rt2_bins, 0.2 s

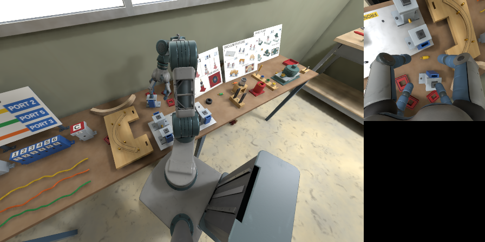R 437 -292 1009, 3 37 -93, 100 -8 0, 91, tips 0 -55 158, 55 0 158, 0 55 157, -55 0 158. Base. Head -55 55. Camera -19 104 1546, 33 -47 -82, -82 -57 0

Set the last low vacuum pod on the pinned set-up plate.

0 135 117 126 137 126 99 109 128 128 128 128 128 128 128 128 128 128 128 128 128 128 128 128 128
